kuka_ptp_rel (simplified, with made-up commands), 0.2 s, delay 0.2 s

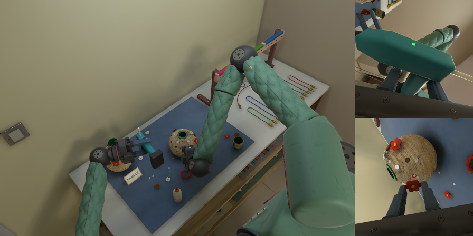R joints 100 21 -135 129 -151 97 64, 645 -97 929, 79 -29 -54, -44 34 -83, 31. L joints 45 42 -48 103 146 -72 22, 673 80 1121, -44 -90 0, 13 -6 99, 47. Torso joints 755. Base. Camera 53 427 2083, 51 -42 -75, -67 -74 -4

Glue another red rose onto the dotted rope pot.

R: PTP_REL {A1 0.07, A2 0.03, A3 -0.08, A4 0.13, A5 -0.13, A6 0.01, A7 -0.09}
R: GRIP(29.6)
L: GRIP(45.8)
